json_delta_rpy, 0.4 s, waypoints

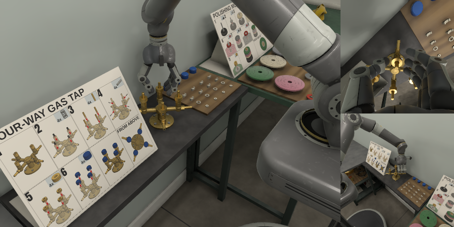R 631 -63 114, 0 0 -100, -66 -75 0, 40, tips 0 -33 176, 30 30 178, 0 30 178, -30 29 178. Base. Camera 8 666 727, 49 -62 -61, -79 -62 0

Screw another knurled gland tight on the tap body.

{"arm": {"position": {"x": 0.2, "y": -0.5, "z": -0.3}, "rotation": {"roll": 0.0, "pitch": -0.1, "yaw": -0.3}, "grip": 0.19, "thumb": {"thumb_x": 0.0, "thumb_y": 7.5, "thumb_z": 0.0}, "index": {"index_x": 0.0, "index_y": -7.5, "index_z": 0.0}, "middle": {"middle_x": 0.0, "middle_y": -8.0, "middle_z": 0.0}, "ring": {"ring_x": 0.0, "ring_y": -6.5, "ring_z": 1.0}}, "base": {"forward": -0.2, "left": 0.0, "turn_left": 0.0}}
